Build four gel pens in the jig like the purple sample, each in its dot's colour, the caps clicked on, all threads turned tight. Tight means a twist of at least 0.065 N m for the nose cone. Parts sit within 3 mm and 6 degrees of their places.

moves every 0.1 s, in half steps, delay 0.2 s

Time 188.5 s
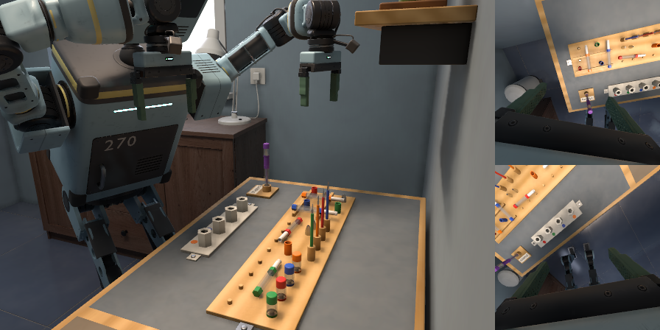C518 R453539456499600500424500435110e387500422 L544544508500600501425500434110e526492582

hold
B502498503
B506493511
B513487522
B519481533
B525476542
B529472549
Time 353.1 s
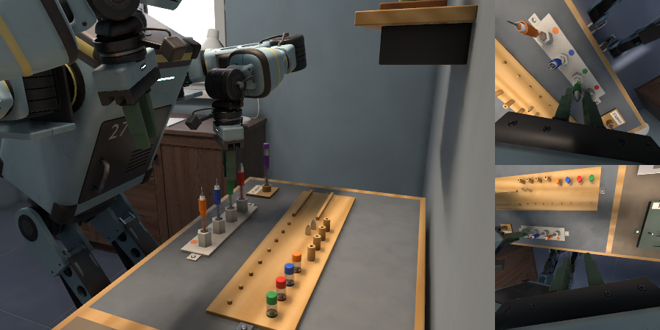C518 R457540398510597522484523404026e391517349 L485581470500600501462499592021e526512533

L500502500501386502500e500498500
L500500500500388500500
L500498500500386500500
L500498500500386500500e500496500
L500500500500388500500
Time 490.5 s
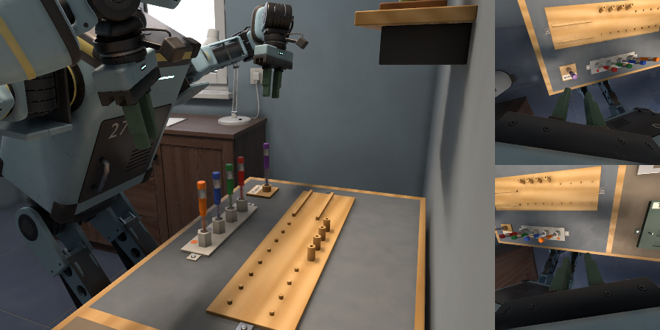C518 R457540398509597522483524404026e392519349 L513541523490597478428477434026e501505608

hold
hold
hold
hold
hold
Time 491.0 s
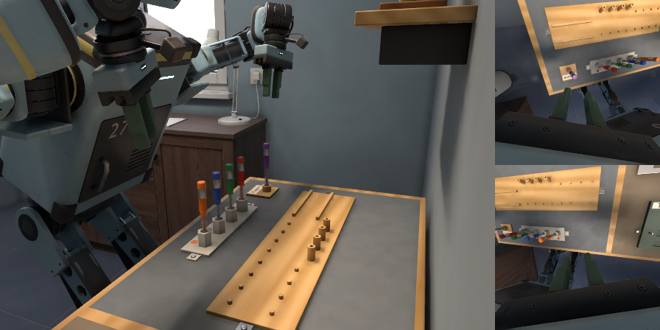C518 R457540398509597522483523404026e392519349 L513541523490597478428477434026e501505608

done
